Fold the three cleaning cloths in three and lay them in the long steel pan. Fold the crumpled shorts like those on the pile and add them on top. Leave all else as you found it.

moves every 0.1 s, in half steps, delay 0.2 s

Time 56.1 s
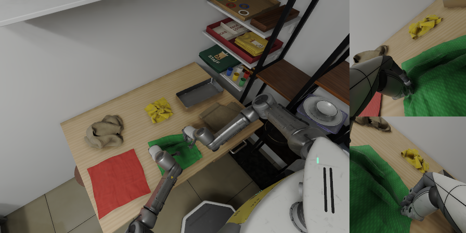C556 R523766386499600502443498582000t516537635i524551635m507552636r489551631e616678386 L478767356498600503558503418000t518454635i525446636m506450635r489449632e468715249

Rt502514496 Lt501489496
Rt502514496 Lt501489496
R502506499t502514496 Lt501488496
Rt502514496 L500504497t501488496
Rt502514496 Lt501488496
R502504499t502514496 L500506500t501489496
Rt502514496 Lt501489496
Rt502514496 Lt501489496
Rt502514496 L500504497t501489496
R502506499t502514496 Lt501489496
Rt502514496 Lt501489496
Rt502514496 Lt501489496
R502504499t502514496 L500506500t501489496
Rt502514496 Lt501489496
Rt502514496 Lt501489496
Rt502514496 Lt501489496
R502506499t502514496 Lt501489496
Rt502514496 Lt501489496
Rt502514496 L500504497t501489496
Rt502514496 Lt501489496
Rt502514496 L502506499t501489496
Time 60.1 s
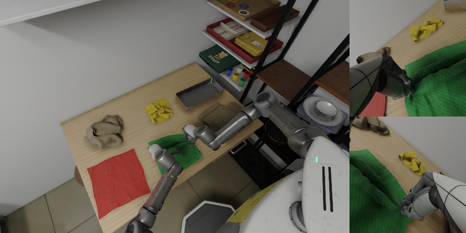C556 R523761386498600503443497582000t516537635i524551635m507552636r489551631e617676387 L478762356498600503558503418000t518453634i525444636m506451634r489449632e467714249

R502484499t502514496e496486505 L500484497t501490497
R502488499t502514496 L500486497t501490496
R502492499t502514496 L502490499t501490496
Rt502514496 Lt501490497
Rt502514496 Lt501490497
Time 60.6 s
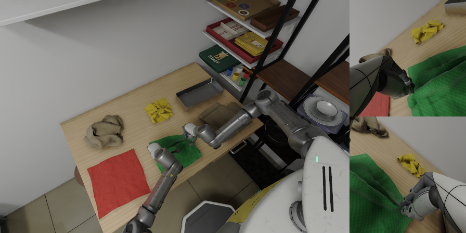C556 R523757386498600503443497582000t516537635i524551635m507552636r489551631e617673389 L477758356498600503558503418000t518453634i525444636m506451634r489449632e466713249

Rt502514496 Lt501490497m500501500
Rt502514496 Lt500501500i500501499m501494501r500496500
Rt502514496
Rt502514496
R500498497t502514496 Lt500499499i499504499m500497501
Rt502514496
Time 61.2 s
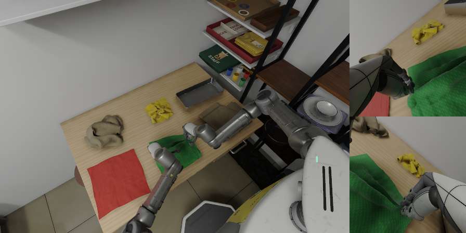C556 R523757386498600503443497582000t516537635i524551635m507552636r489551631e617673389 L478757356498600502558503418000t518453634i526442636m506448634r489446631e466713249

Rt502514496
Rt502514496 Lt500498499m500498501
Rt502514496
Rt502514496
Rt502514496 Li499504498
Rt502514496 Lt500500499i499502499m500495502r500498500
Rt502514496 Lt498511501i501492501m500486503r500491500
Rt502514496 Lt496524501i502480501m500474503r500479501
Rt502514496 Lt496526500i501473501m500474501r500476500
Rt502514496 Li499483499m500483499r500484499
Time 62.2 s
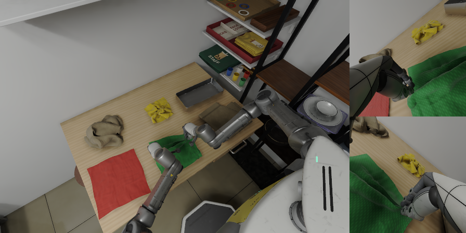C556 R523757386498600503443497582000t516537635i524551635m507552636r489551631e617673389 L478757356498600502558503418000t518455633i525441636m506443635r489442631e466713249

Rt502514496 Lm500493499r500492499
Rt502514496
Rt502514496 Lt500500501m500501500
Rt502514496
Rt502514496
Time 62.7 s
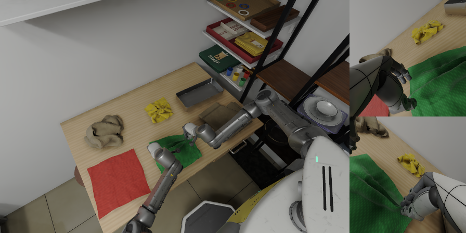C556 R523757386498600503443497582000t516537635i524551635m507552636r489551631e617673389 L478757356498600502558503418047t513481633i525418636m506418636r489418631e466713249

Rt502514496
Rt502514496
Rt502514496
Rt502514496
Rt502514496
Rt502514496 L500502497
Rt502514496 L502506499498500501500
Rt502514496 L502510499
Rt502514496 L503512500499500498500
Rt502514496 L502516499
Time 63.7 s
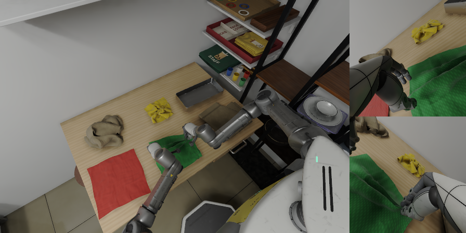C556 R523757386498600503443497582000t516537635i524551635m507552636r489551631e617673389 L478758356498600502558503418046t514480634i525418636m506419636r489418631e466713249

Rt502514496 L502516499499498498500
Rt502514496 L503516498
Rt502514496 L504514499497500500500
Rt502514496 L504514499e499498508
Rt502514496 L503510500
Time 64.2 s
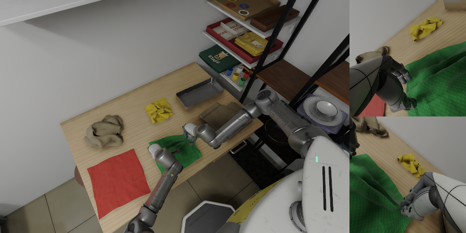C556 R523757386498600503443497582000t516537635i524551635m507552636r489551631e617673389 L478762356499600501558501419046t514480634i525418636m506419636r489418631e468714250

Rt502514496 L502508499
Rt502514496 L502506499
Rt502514496
Rt502514496
Rt502514496
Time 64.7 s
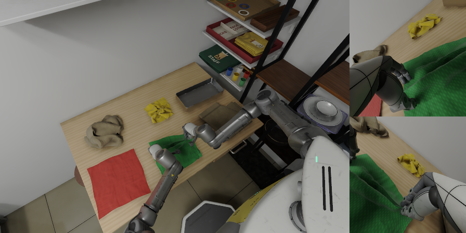C556 R523757386498600503443497582000t516537635i524551635m507552636r489551631e617673389 L479765357499600500558500419046t514480634i525418636m506419636r489418631e468714250

Rt502514496
Rt502514496 Lt501496500i499505500m500504500r500503500
Rt502514496 Lt501494500i499507500m500505500r500505500
Rt502514496 Li500507500m500506500
Rt502514496 Lt501495500i500507500m500506500r500505500
Rt502514496 Lt501495500i500507500m500506500r500505500
Rt502514496 Lt501495500i500507500m500506500r500505500
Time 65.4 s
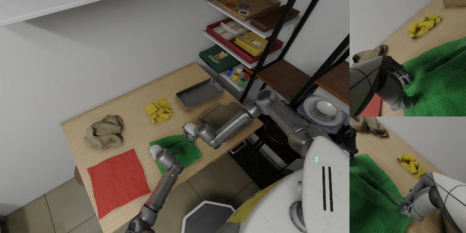C556 R523757386498600503443497582000t516537635i524551635m507552636r489551631e617673389 L479766357499600500558500419035t514475634i525424636m506423636r489422631e468714250

Rt502514496 Lt501495500i500507500m500506500r500505500
Rt502514496 Lt501495500i500507500m500506500r500505500
Rt502514496 Lt501495500i500507500m500506500r500505500
Rt502514496 Lt501495500i500508500m500506500r500505500
Rt502514496 Lt501495500i500508499m500506500r500505500
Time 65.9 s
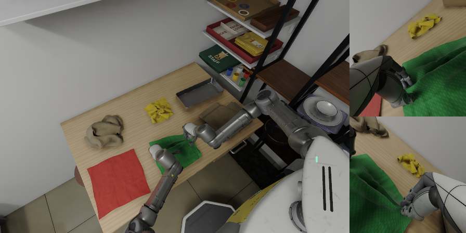C556 R523757386498600503443497582000t516537635i524551635m507552636r489551631e617673389 L479766357499600500558500419018t515468635i525435636m506433636r489430631e468714250

Rt502514496 Lt501495500i500508499m500506500r500505500
Rt502514496 Lt501495500i500507499m500506500r500505500
Rt502514496 Lt501495500m500506500r500505500
Rt502514496 Lt501494500m500506499r500505500
Rt502514496 Lt501493499m500505499r500505500
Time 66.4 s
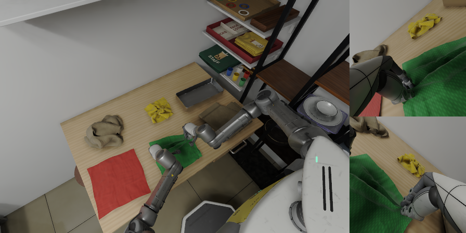C556 R523757386498600503443497582000t516537635i524551635m507552636r489551631e617673389 L479766357499600500558500419000t517461635i525446636m506442636r489438631e468714250

Rt502514496 Lr500505500
Rt502514496 Lt501492498i498504499r500506500
Rt502514496 Lt502487496i498506498m500504498
Rt502514496 Lt502485495i498508497m500505497
Rt502514496 Lt502485495i498508497
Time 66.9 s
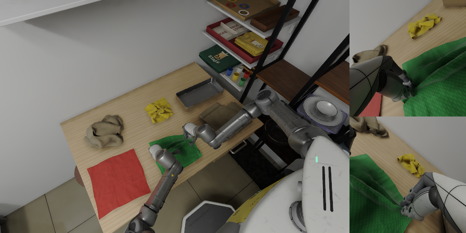C556 R523757386498600503443497582000t516537635i524551635m507552636r489551631e617673389 L479766357499600500558500419000t517460636i526446636m506446637r489446632e468714250

Rt502514496 Lt502486495
Rt502514496 Lt502486495
Rt502514496 Lt502486495
Rt502514496 Lt502486495
Rt502514496 Lt502486496
Rt502514496 Lt502485496
Rt502514496 Lt502485496
Rt502514496 Lt502486495
Rt502514496 Lt502486495
Rt502514496 Lt502486495
Rt502514496 Lt502486495
Rt502514496 Lt502486495
Rt502514496 Lt502486496
Rt502514496 Lt502486496
R502496499t502514496 L500494497t502486496
